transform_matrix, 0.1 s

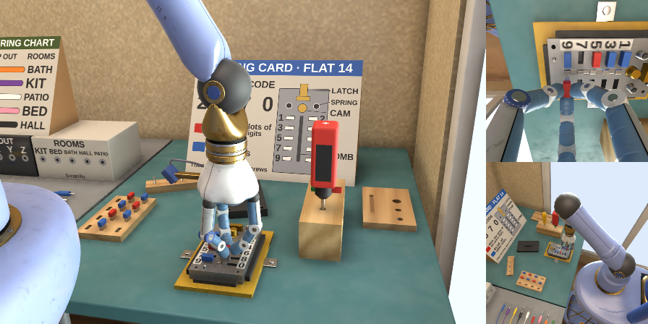R 339 -222 820, 0 3 -100, 86 -50 -1, 5, tips 0 -12 146, 10 6 146, -7 4 145. Base. Camera -249 -402 1197, 90 23 -36, 24 -97 -4
matrix: 0.504 0.864 0.004 0.339 0.863 -0.504 0.027 -0.222 0.025 -0.010 -1.000 0.820; gripper: 0.005; thumb: 0.000 -0.012 0.146; index: 0.010 0.006 0.146; middle: -0.007 0.004 0.145
base: 0.000 0.000 0.000

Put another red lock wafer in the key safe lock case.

matrix: 0.504 0.863 0.004 0.339 0.863 -0.504 0.027 -0.225 0.025 -0.010 -1.000 0.820; gripper: 0.000; thumb: 0.000 -0.003 0.141; index: 0.002 -0.004 0.139; middle: -0.003 0.003 0.143
